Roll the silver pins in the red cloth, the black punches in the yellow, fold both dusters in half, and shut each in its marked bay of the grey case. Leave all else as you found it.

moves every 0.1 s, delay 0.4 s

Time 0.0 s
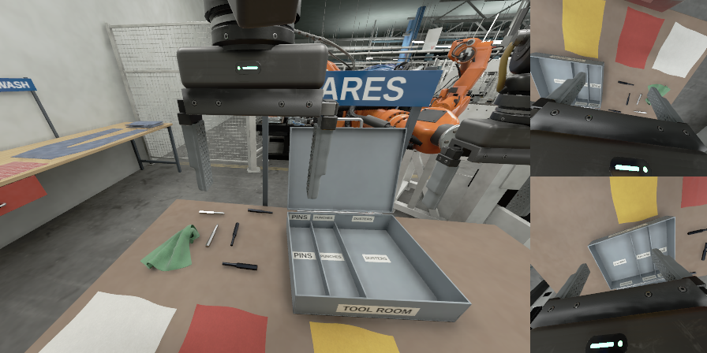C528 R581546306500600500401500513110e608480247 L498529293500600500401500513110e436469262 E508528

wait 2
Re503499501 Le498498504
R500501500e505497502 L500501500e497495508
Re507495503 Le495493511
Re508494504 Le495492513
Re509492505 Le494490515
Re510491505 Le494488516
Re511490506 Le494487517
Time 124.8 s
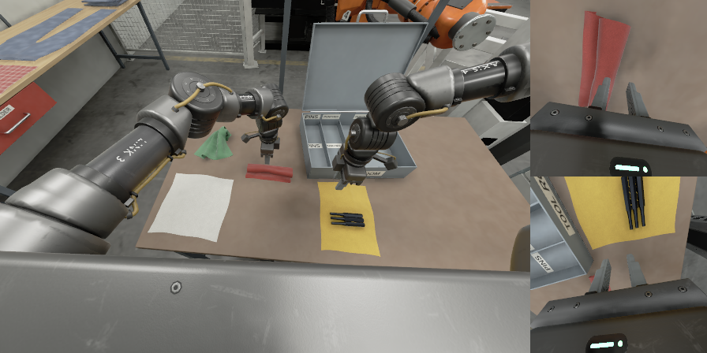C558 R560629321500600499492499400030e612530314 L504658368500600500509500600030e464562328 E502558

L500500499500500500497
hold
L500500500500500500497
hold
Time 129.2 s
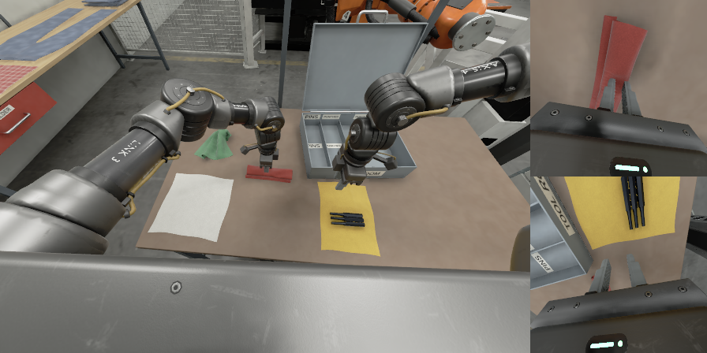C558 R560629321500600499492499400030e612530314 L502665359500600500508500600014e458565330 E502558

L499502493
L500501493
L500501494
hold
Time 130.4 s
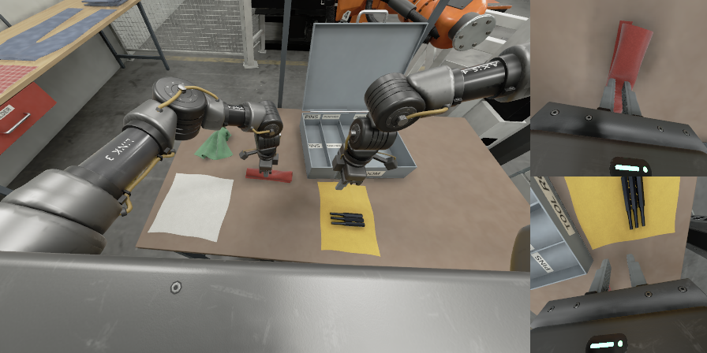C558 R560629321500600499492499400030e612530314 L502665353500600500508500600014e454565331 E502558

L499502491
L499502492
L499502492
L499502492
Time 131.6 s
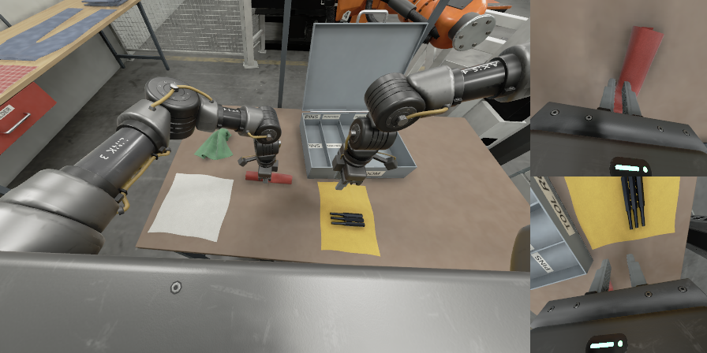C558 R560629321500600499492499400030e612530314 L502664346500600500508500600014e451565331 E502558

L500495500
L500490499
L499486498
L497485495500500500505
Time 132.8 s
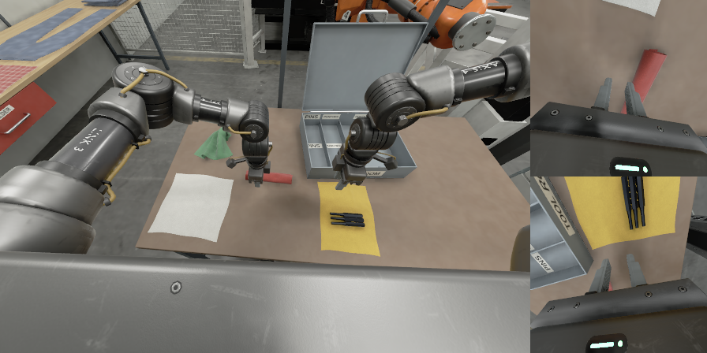C558 R560629321500600499492499400030e612530314 L491653334500600500508499600030e436558333 E502558

hold
L500501500
B500500499
B500500493
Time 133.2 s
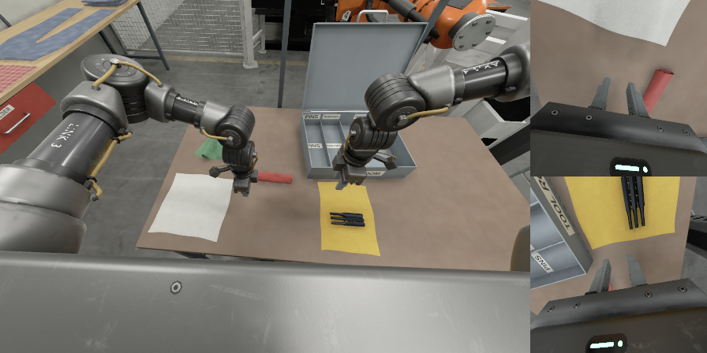C558 R560629321500600499492499400030e612530314 L484649325500600501508499600030e429555333 E502558

B500500481
B500500467
B500500455
R503500499 L503499500 B500500444
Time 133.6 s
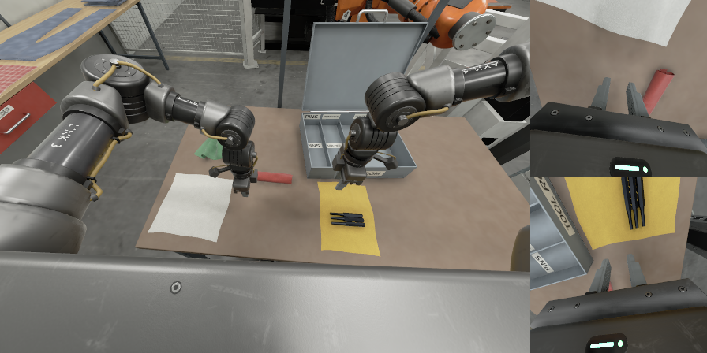C558 R560629321500600499492499400030e612530314 L484649325500600500509500600030e429555333 E502558

B500500435
R501500499 B500500429
B500500425
R500500499 B500500424
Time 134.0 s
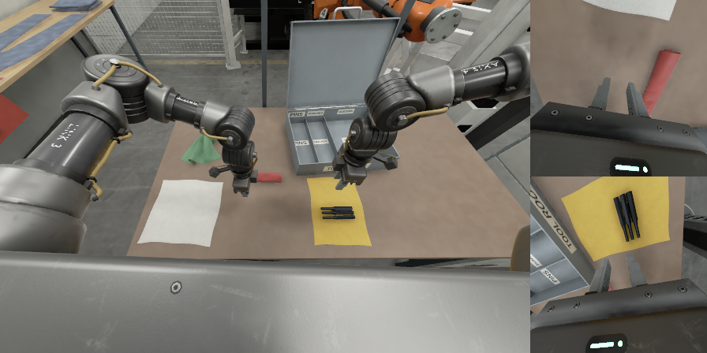C558 R560629321500600499492499400030e612530313 L484649325500600500509500600030e429555333 E502558

B500500425
B500500428
B500500436
B500500445
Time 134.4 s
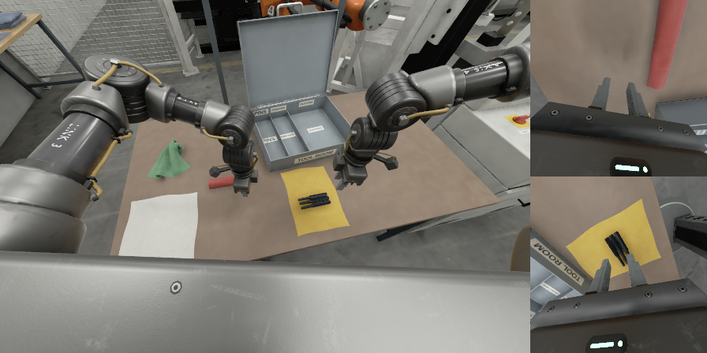C558 R560629321500600499492499400030e613530314 L484649325500600500509500600030e430555333 E502558

B500500456
R498499501 B500500467
B500500481
L498500500
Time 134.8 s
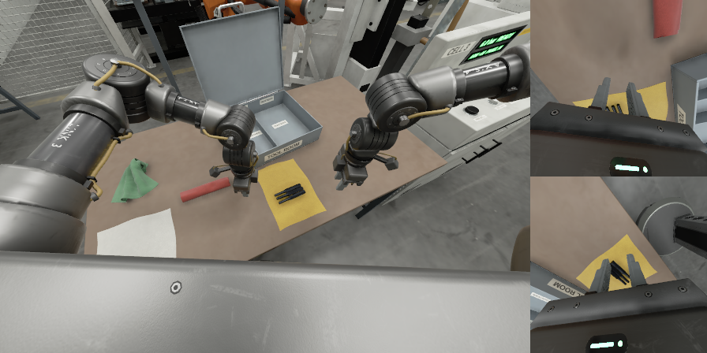C558 R560629321500600499492499400030e612530314 L484649325500600500509500600030e429555333 E502558

R498500500
hold
hold
hold
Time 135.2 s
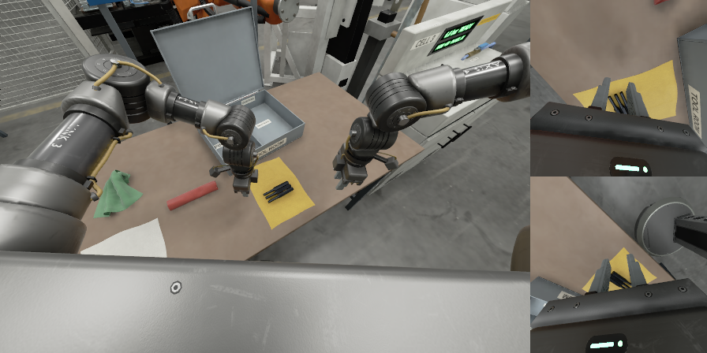C558 R560629321500600499492499400030e612530314 L483649325500600500509500600030e429555333 E502558

hold
R493511500500492500500 L510503492500493500500e512501501
R486523500500485500500 L519507483500486500500e525500501
R483529500500482500500 L524508479500483500500e531503500
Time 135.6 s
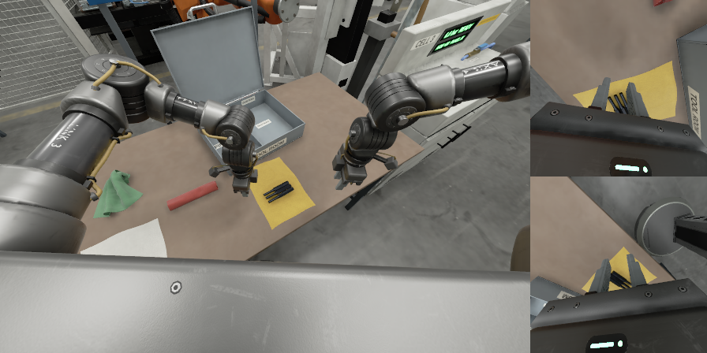C558 R560629321500600499492499400030e612530314 L484649325500600500509500600030e429555333 E502558

R484527501501482500500 L524507480500483500500e528505499
R484528499501481500500 L523509479500483500500
R483527499501481501500 L523508480500483500500
R483527499500481501500 L524508479500483500500e529509496
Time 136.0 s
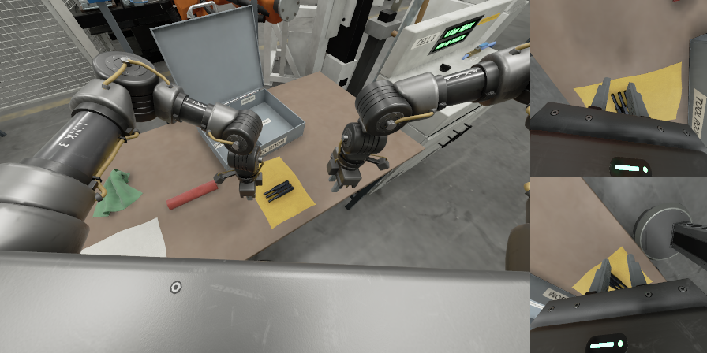C558 R555636321500600499509499400030e607535318 L490651320500600500492500600030e438555333 E502558

R484527500500482500500 L524508479500483500500e533501495
R486526500501486500500 L523509481500484500500e531502494
R488525500501490500500 L521510482500486500500
R491524500500494500500 L515514486500491500500
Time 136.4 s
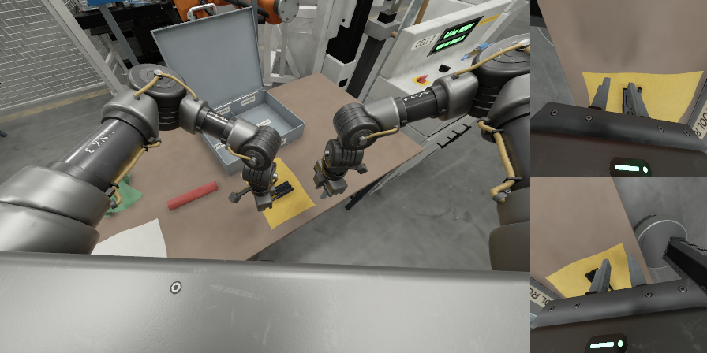C558 R548648321500600500536500407030e599545322 L500655311500600500468500595030e450560332 E502558

R494521501 L509516492
R497513501 L504511497
hold
R500500499
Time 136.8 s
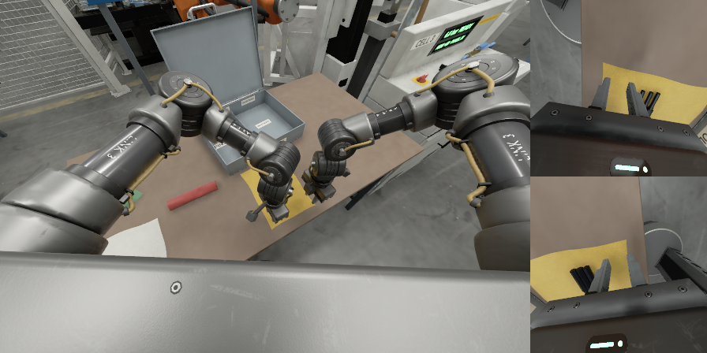C558 R543659321500600500551500414030e592554325 L508660304499600500450500586030e461563329 E502558

hold
R500500499 L500500500
R500505500 L500505500500500499500
R500510500500501500500 L500510499
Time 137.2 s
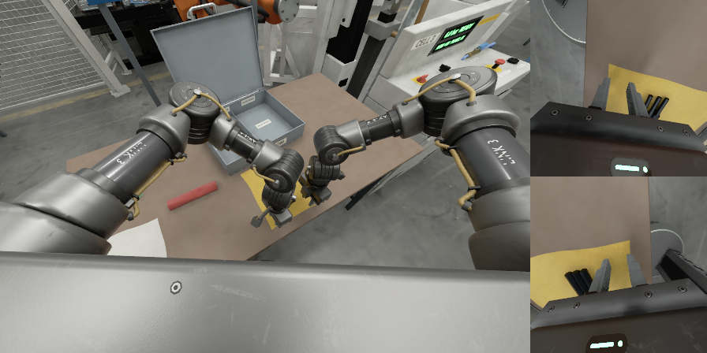C558 R542663321500600500551500414030e592557325 L509663303499600500449500586030e462566328 E502558

R500512500 L499512499
R500511500 L500511499
R501508499 L500508500
R501505499 L500505500
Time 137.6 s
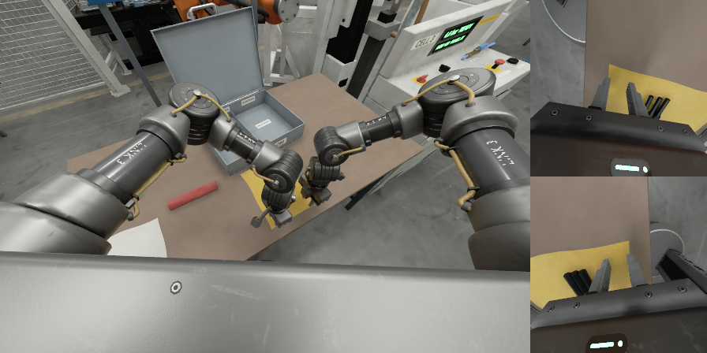C558 R542665321500600500551500414030e592559325 L510665303500600500449500586030e462568328 E502558

R500502501 L500502500
hold
R500500500
hold
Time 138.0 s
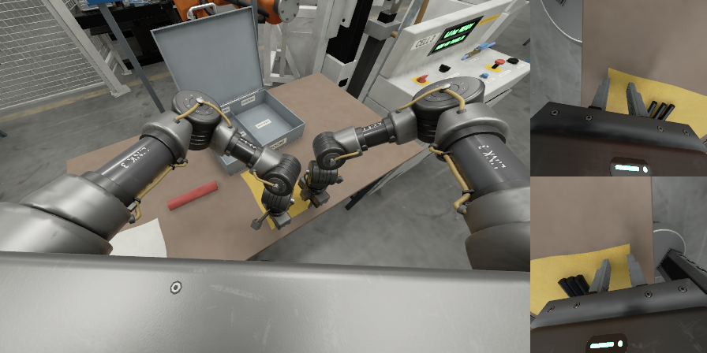C558 R543668321500600500550500414030e591562324 L509668303500600500450500586030e462570328 E502558

hold
R500501500 L500501500
R500502500 L500502500
R500502500 L499503500
R500503500 L499503500
hold
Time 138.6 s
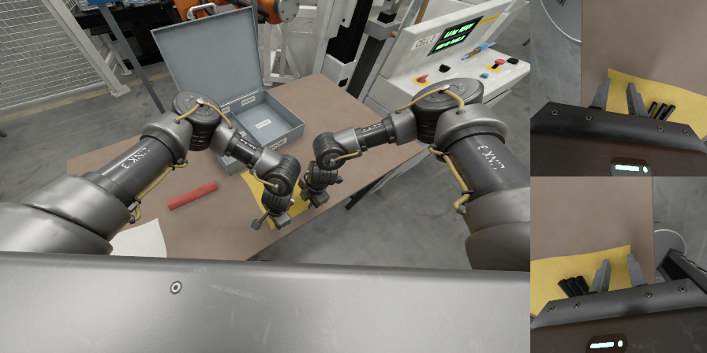C558 R543668321500600500550500414030e591562324 L510668303500600500449500586030e462571327 E502558

R500503500500500500495 L500503500500500500495
R499503500 L499502500
R499502501500500501490 L499502501500500500490
R499502502500500501490 L498502502
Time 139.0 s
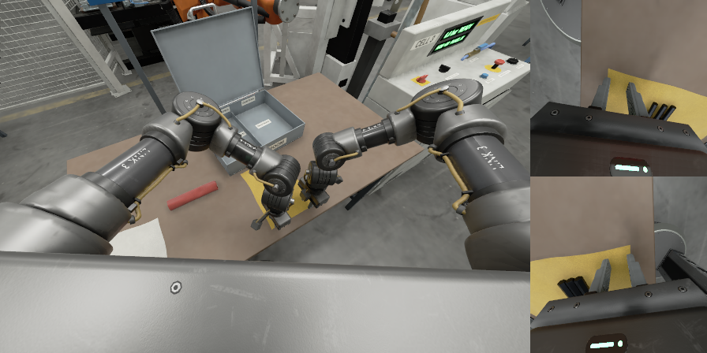C558 R543669322500600500550500414030e591562325 L510669303501600500449500586030e462571328 E502558

R499503502500500500497 L498503503500500500497
R499502502
R499502502500500500496 L498502502500500500496
R499503502 L498502503
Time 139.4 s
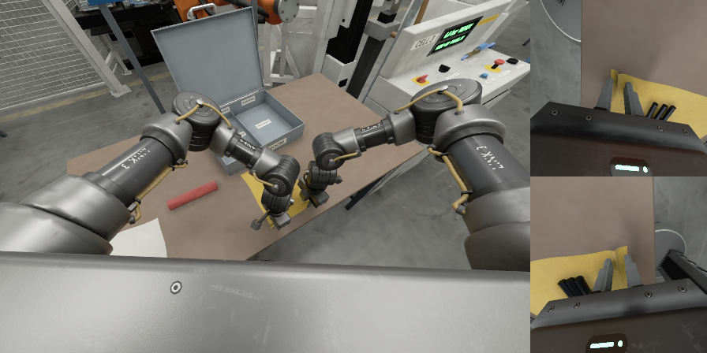C558 R542669322500600500550500414019e592562324 L509669303501600500449500586020e461571328 E502558

R499503502500500500497 L499502503500500500497
R499502502 L499502502
R499502502500500500497 L499503502500500500497
R499503503 L498502503
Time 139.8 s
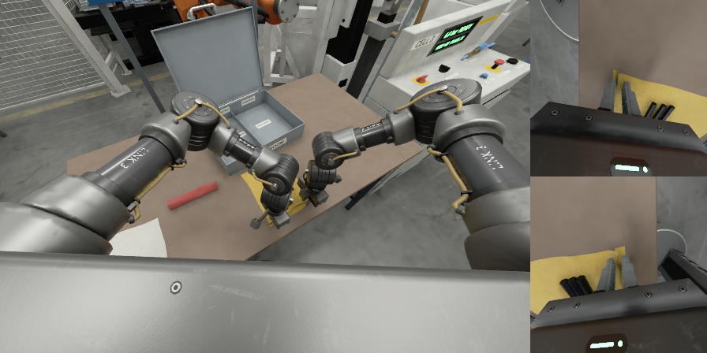C558 R542669323500600500550500414013e591562325 L509669304501600500449500586013e460571328 E502558

R500503502500500500497 L498502503500500500497
R500502502
R500500501500500500505 L500500501500500500504
L500500500
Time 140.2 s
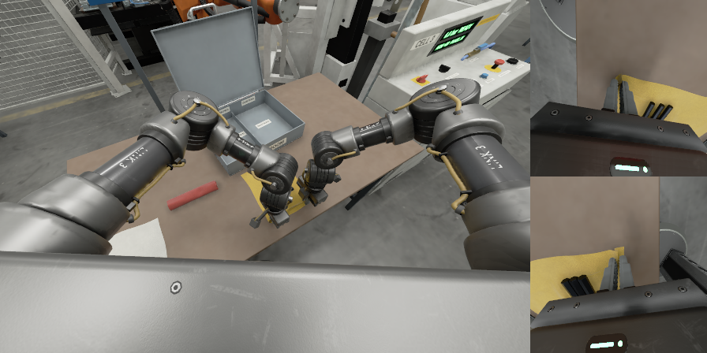C558 R541669323500600500551500414006e590562325 L509669305501600500449500586006e460571328 E502558

hold
hold
hold
R500501500500500500495 L500501500500500500495
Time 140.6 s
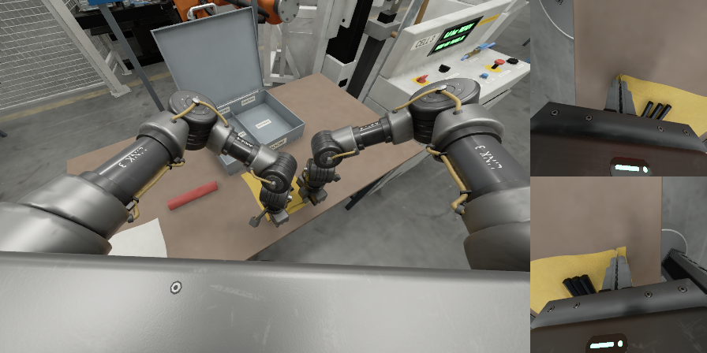C558 R541669324500600500551500414003e590562325 L508668305501600500449500586003e459571328 E502558

hold
hold
hold
hold
hold
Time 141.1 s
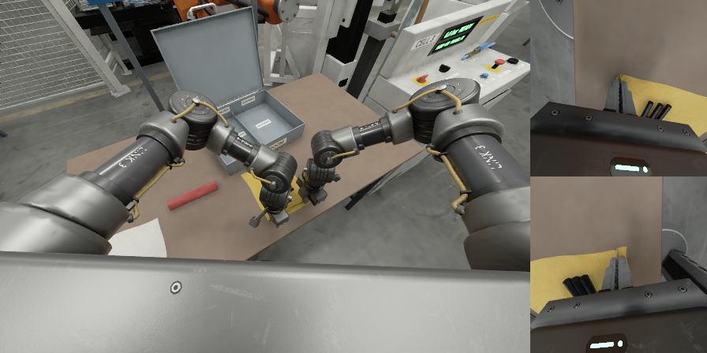C558 R541669324500600500551500414002e590562325 L508669305501600500449500586003e459571328 E502558

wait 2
R502499497 L501499497
R503498494 L503499495500500501500
R504498493 L504499493
R504499493 L504499492
R504499493 L504499493
R504500493 L503499494
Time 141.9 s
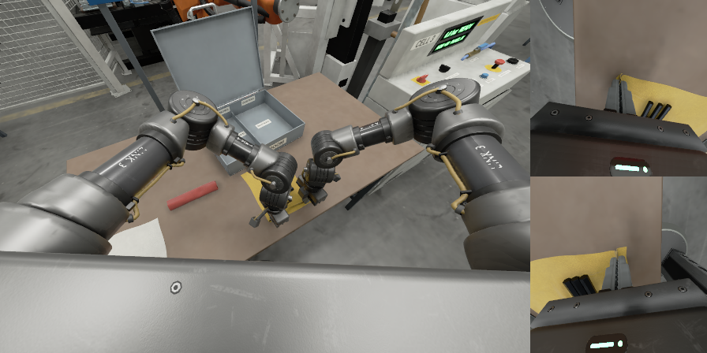C558 R542668323500600500551500414002e591562324 L509668304501600500449500586002e461571328 E502558

R504500493 L503500493
R504500493 L504500493
R504500493 L505500493
R504500493 L504499493
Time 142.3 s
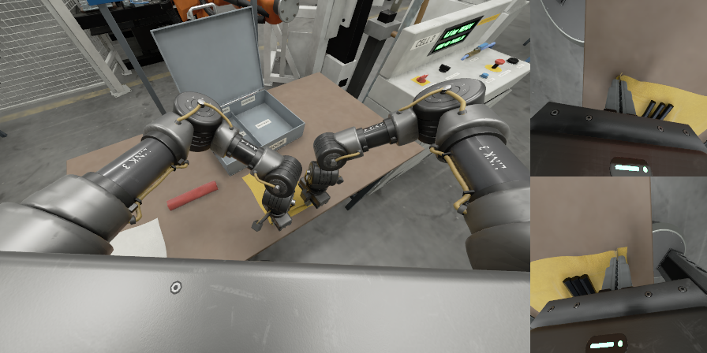C558 R543668320500600500550500414002e593562324 L510668302500600500449500586002e463571327 E502558

R504500493 L503500493
R504500493 L504500493
R504500493 L504500493
R504499493 L504499493
